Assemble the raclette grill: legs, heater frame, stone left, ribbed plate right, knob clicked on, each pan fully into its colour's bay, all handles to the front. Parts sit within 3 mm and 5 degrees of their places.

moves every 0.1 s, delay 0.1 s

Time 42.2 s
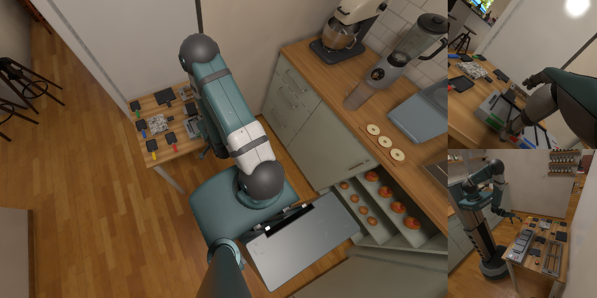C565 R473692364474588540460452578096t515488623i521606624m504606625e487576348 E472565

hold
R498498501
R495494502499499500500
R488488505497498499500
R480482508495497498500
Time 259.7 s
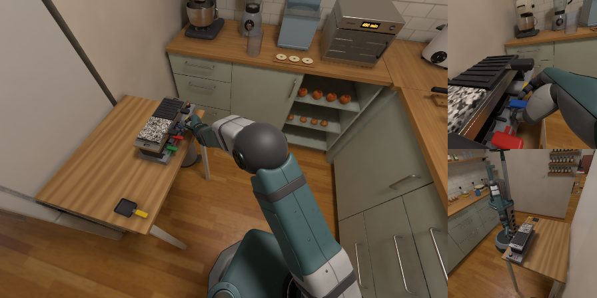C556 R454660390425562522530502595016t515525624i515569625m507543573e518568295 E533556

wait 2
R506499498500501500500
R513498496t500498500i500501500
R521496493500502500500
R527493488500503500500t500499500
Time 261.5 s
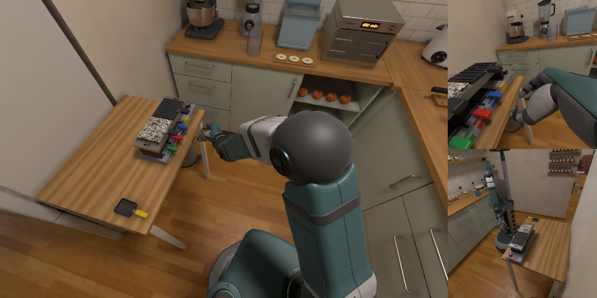C556 R476651371427563527535500594018t515523624i515570625m507543574e529549282 E533556

B498500500
B491500500
B480500500
B469500500
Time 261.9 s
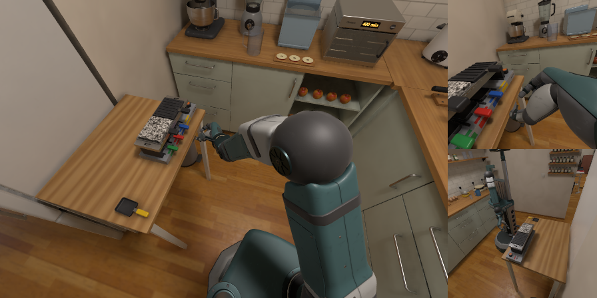C556 R476651371427563527534500594018t515523624i515570625m507543574e529549283 E533556

B460500500
B452500500
B446500500
B440500500
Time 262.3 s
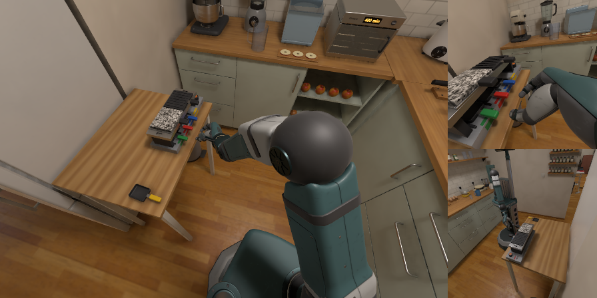C556 R476651371427563527534500594018t515523624i515570625m507543574e530549285 E533556

B435500500
B432500500
B432500500
B433500500
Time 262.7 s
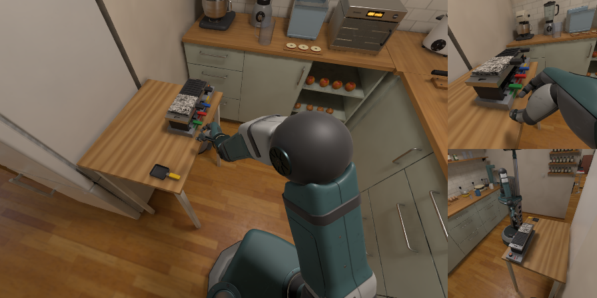C556 R476651371427563527534500594018t515523624i515570625m507543574e531549286 E533556

B435500500
B439500500
B445500500
B452500500
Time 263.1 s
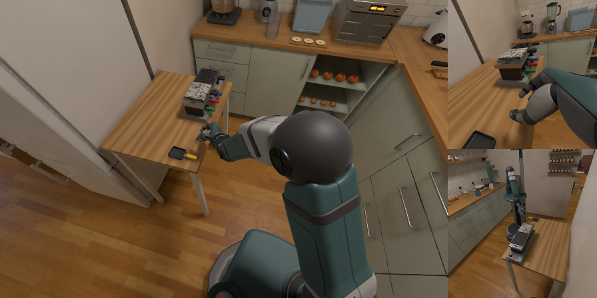C556 R477651371427563527535499594018t515523624i515570625m507543574e531549285 E533556

B460500500
B469500500
B478500500
B489500500
